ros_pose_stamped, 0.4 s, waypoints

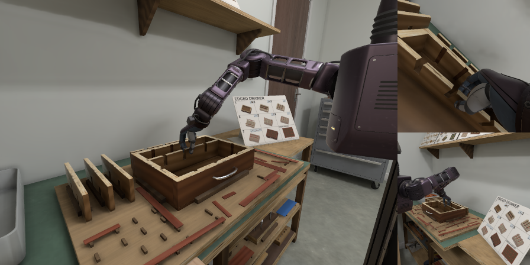R 542 -11 92, -1 0 -100, 94 -34 -1, 16, tips 12 25 105, 20 54 105, 6 54 105, -8 36 47, -18 36 43. Base. Camera 225 543 322, 43 -87 -25, -90 -44 0
pose: {position: {x: 0.5420, y: -0.0111, z: 0.0922}, orientation: {x: -0.818, y: -0.575, z: 0.004, w: 0.005}}
gripper: {position: 0.0163}
thumb: {thumb_x: 0.0123, thumb_y: 0.0248, thumb_z: 0.1049}
index: {index_x: 0.0200, index_y: 0.0537, index_z: 0.1054}
middle: {middle_x: 0.0059, middle_y: 0.0538, middle_z: 0.1053}
ring: {ring_x: -0.0083, ring_y: 0.0362, ring_z: 0.0468}
little: {little_x: -0.0185, little_y: 0.0356, little_z: 0.0429}
base: {forward: 0.0000, left: 0.0000, turn_left: 0.000}

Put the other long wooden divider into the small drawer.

pose: {position: {x: 0.5417, y: -0.0114, z: 0.1328}, orientation: {x: -0.818, y: -0.575, z: 0.004, w: 0.005}}
gripper: {position: 0.0254}
thumb: {thumb_x: 0.0122, thumb_y: 0.0208, thumb_z: 0.1050}
index: {index_x: 0.0200, index_y: 0.0581, index_z: 0.1054}
middle: {middle_x: 0.0055, middle_y: 0.0583, middle_z: 0.1052}
ring: {ring_x: -0.0083, ring_y: 0.0335, ring_z: 0.0553}
little: {little_x: -0.0185, little_y: 0.0341, little_z: 0.0476}
base: {forward: -0.0001, left: -0.0002, turn_left: 0.000}
